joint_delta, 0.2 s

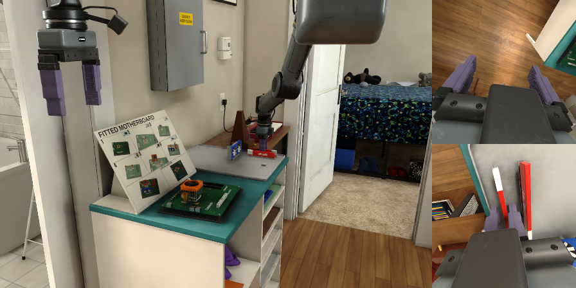R joints 13 16 68 52 19 -71 103, 232 -677 813, 0 0 -100, 19 98 0, 19. L joints 127 63 -133 105 -77 13 128, 450 419 1219, 0 0 -100, 0 -100 0, 94. Torso joints 630. Base. Camera 65 946 1321, 23 -93 -28, -97 -24 0

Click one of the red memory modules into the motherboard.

R501500501496499504500500 B500500500
